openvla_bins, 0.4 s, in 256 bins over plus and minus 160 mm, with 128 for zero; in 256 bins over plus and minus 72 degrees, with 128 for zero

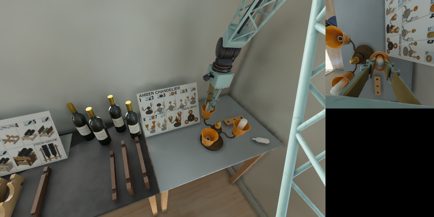R 288 -23 827, 0 72 69, -15 -68 72, 31. Base. Camera 780, 0 -72 -69

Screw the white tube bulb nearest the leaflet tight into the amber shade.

128 128 128 128 136 136 38 128 128 128
